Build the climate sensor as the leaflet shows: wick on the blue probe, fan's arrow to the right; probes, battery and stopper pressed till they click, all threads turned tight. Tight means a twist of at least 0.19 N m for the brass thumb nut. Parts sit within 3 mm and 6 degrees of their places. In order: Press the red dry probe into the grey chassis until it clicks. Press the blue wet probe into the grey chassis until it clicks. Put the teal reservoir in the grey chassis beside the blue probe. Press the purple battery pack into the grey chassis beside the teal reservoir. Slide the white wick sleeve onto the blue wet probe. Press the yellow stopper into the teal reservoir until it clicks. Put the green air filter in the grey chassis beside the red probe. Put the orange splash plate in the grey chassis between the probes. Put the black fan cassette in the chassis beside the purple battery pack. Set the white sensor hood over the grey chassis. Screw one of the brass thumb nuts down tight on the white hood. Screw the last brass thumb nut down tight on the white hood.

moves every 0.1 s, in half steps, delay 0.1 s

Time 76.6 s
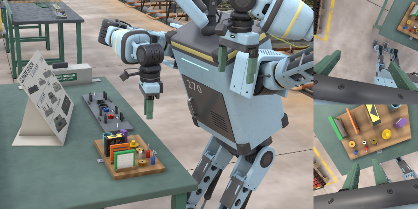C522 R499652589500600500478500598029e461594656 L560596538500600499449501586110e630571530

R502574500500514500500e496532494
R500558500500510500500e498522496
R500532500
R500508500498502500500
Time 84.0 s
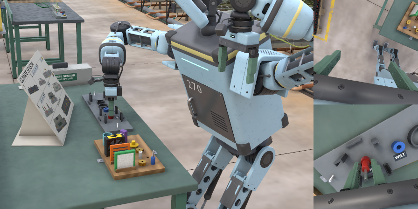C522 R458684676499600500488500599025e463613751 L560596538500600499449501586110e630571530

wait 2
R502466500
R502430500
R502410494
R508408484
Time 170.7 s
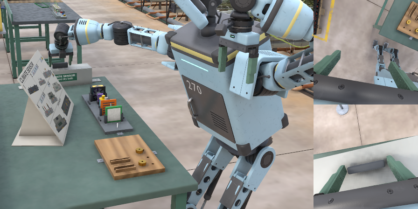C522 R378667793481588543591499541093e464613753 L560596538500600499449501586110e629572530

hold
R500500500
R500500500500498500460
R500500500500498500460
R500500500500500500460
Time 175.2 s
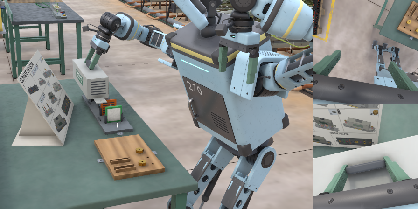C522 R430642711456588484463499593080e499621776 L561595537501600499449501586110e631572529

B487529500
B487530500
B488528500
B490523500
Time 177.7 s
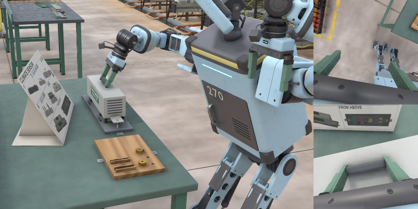C522 R448658698456588483463499593080e521623765 L579596524500600499449501586110e649572517

hold
hold
R502500500
R502504500
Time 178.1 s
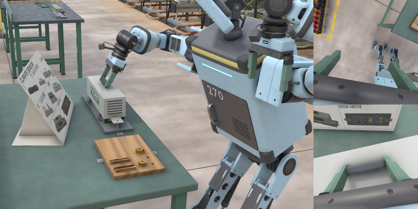C522 R448658698456588483463499593080e521624765 L579596524500600499449501586110e649572517

R500506500
R500506500
R500506500
R500506500
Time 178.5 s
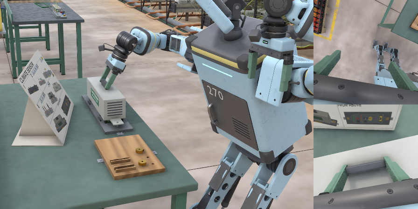C522 R448660698456588483463499593080e522624765 L579596524500600499449501586110e649572517

R500508500
R502508500
R502508500
R502506500
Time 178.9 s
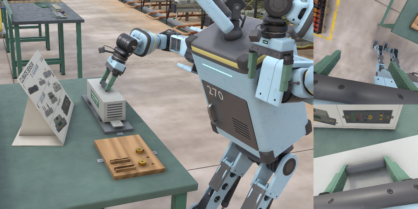C522 R448662698456588483463499593080e522624765 L579596524500600499449501586110e649572517

R500506502
R500506500
R500508500
R502508500
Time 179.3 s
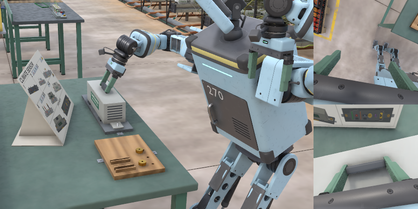C522 R448664698456588483463499593080e522623766 L579596524500600499449501586110e649572517

hold
R502506500
R500498500
hold
hold
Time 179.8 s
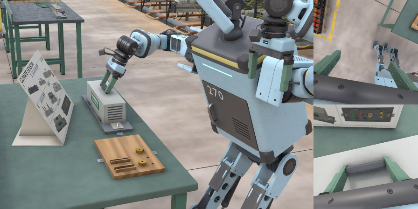C522 R448664698456588483463499593080e522623766 L579596524500600499449501586110e649572517

hold
hold
hold
R500500500500500500510
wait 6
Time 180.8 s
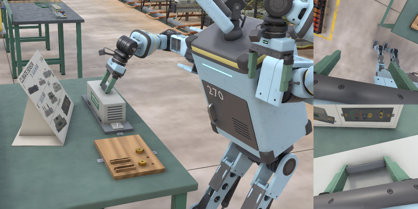C522 R448664698456588483463499593082e522623766 L579596524500600499449501586110e649572517

hold
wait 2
R500468498500498498500
R504440492
R517446462502496494500
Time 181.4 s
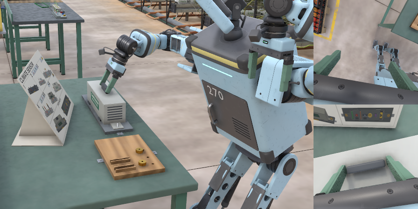C522 R448662698456588483463499593090e522623765 L579596524500600499449501586110e649572517

R531466429504494490500
R537488411506494490500
R539504407506494490460
R541514407506494488460
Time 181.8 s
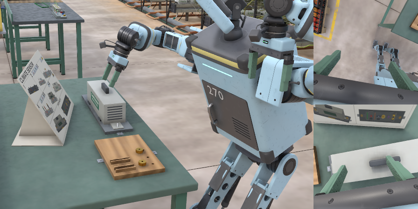C522 R454653685462591484460499591090e510618761 L579596524500600499449501586110e649572517

R541516407504494488460
R541516407504494488472e417468431
R539516407504494488500e419464421
R539516407504492490500e425462411
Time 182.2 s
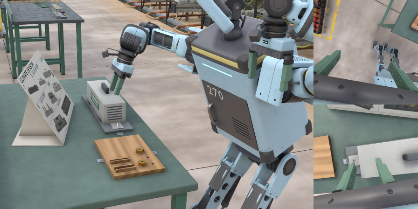C522 R463657664471595486455499590039e491611748 L579596524500600499449501586110e649571517

R541518409506492490500
R541516409506494490500
R539516407504494488500
R539516407504494488500
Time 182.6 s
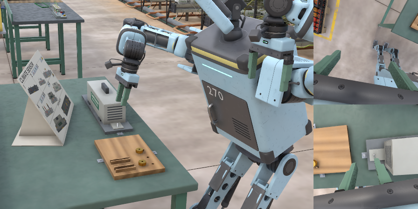C522 R472661644479597490451499587039e475604726 L579596524500600499449501586110e649572517

R541516409506494490500
R541516409506492490500e472492388
R539516409506492490500e482492388
R539520409506494490500e488502392
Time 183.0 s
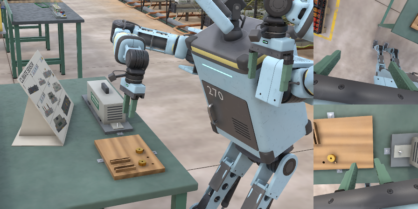C522 R480664623488599493447499585039e467602701 L579596524500600499449501586110e649572517

R539528411504494490500e496512394
R535540419504494490500
R531550431506494492500
R521558456506494492500
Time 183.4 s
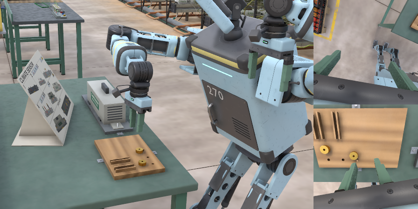C522 R489670604496600497443500582039e466604678 L579596524500600499449501586110e649572517

R512554476502496494500
R504532492
hold
R500500502500500500500
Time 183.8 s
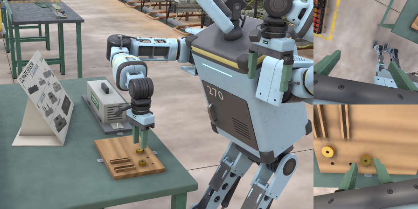C522 R492681597500600500440500580039e467611669 L579596524500600499449501586110e649572517

hold
R500502500
R500512498
R500524498
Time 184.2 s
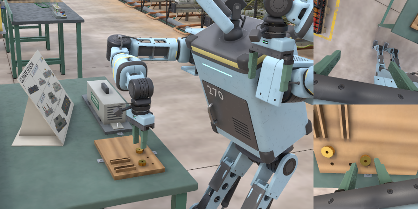C522 R492681597500600500440500580039e467611669 L579596524500600499449501586110e649572517

R500528500
R500524500
R500514500
hold
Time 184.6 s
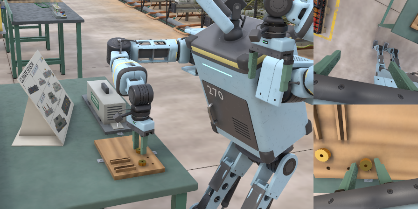C522 R492687597500600500440500580039e467614668 L579596524500600499449501586110e649572517

R500500500
R500500500500500500461
hold
hold
hold
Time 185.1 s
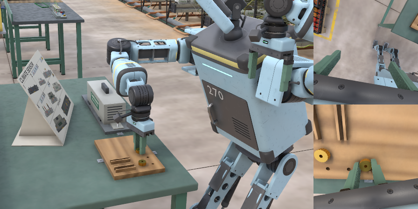C522 R492687597500600500440500580025e467614668 L579596524500600499449501586110e649572517

hold
hold
R496474508500498500500
R490452518500496500500
R477458544500494500500e493470550
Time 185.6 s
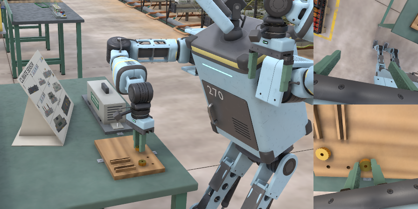C522 R491683598500600500440500580025e466613669 L579596524500600499449501586110e649572517

R465476573500490500500e491478578
R459488585500488500500e493490592
R457494585500488500500e498496598
R457496585500488500500e506498592
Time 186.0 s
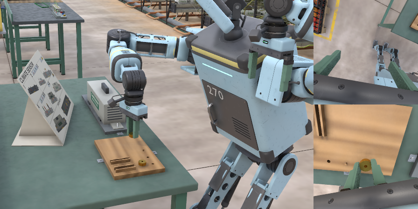C522 R484678614500600500434500575025e465609685 L579596524500600499449501586110e649572516

R457496585502488500500
R457496585502488500500
R459500585500488500500
R459500583500490500500
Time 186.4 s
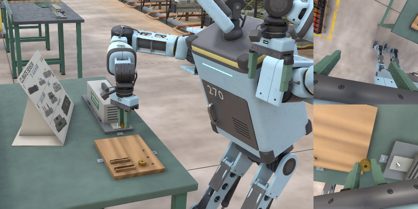C522 R474678633500600500427500568025e467609706 L579596524500600499449501586110e649572516

R461502577502490500500
R467510563502492500500
R475514548500494500500
R486510526e512498526
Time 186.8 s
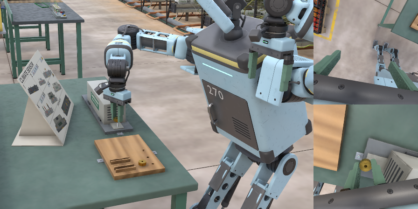C522 R466679648500600500422500563025e473611723 L579596524500600499449501586110e649572516

hold
hold
hold
R500500502
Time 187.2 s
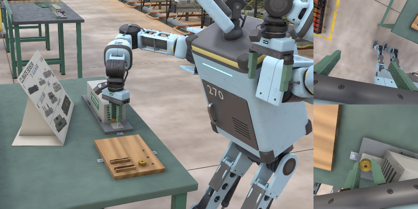C522 R465680650500600500422500562025e474611726 L579596524500600499449501586110e649571517

R502502504
R506506506
R506506506
R506506506
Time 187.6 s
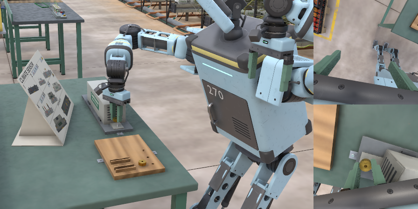C522 R466681651500600500422500562025e475611726 L579596524500600499449501586110e649571517

R506506506
R506506506
R504508504
R502510502
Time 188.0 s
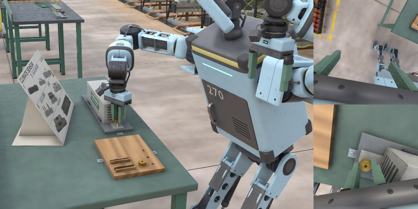C522 R467682652500600500422500562025e475612728 L579596524500600499449501586110e649571517

R500508500
R500508500
R500510500
R500510500
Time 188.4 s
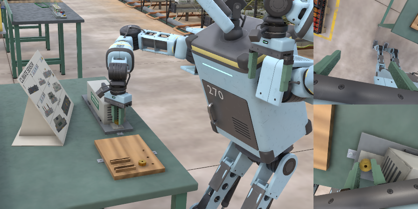C522 R467684652500600500422500562025e475612728 L579596524500600499449501586110e649571517

R500508500
R500508500
hold
R500500500
hold
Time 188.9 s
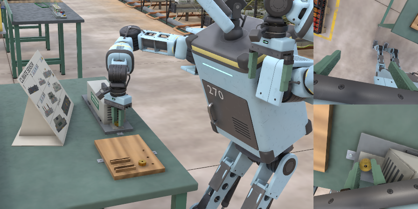C522 R467686652500600500422500562024e475613727 L579596524500600499449501586110e649571517

hold
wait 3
R500500500500548500505
R500500500500596500500
R500500500500612500500
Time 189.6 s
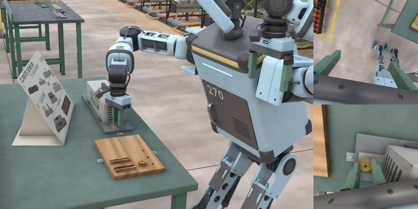C522 R467686652500600500440500580025e475613727 L579596524500600499449501586110e649571517

R500500500500614500500e500498500
R500500500500616500500
R500500500500616500500
R500500500500614500500
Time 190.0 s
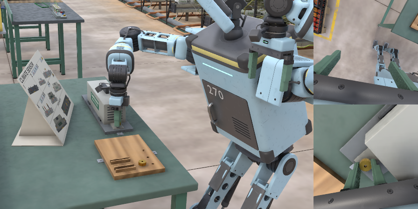C522 R467686652500600500523500597025e475614727 L579596524500600499449501586110e649571517

R500500500500614500500e500498500
R500500500500614500500
R500500502500614500500
R500500502500614500500
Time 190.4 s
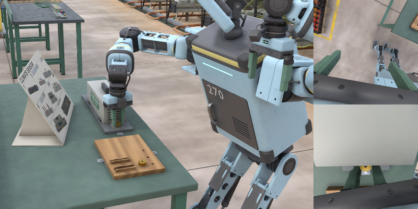C522 R467686652500600500589500545025e475614727 L579596524500600499449501586110e649571517

R500500502500616500500e500498500
R500500502500616500500
R500500502500614498500
R500500502500614498500
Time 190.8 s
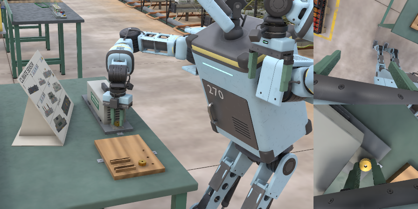C522 R467686652499600500592500460025e475615728 L579596524500600499449501586110e649571516

R502500502500614500500e500498502
R502500502500614500500
R502500502500616498500
R502500502500616498500
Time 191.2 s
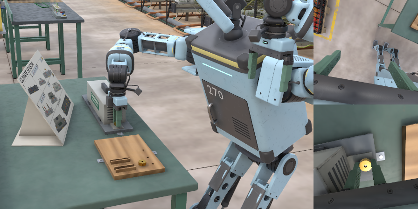C522 R467686652499600500529500404025e475616728 L579596524500600499449501586110e649572516

R502500502500614498500e500498500
R502500502500614500500
R502500502500614500500
R502500500500614498500
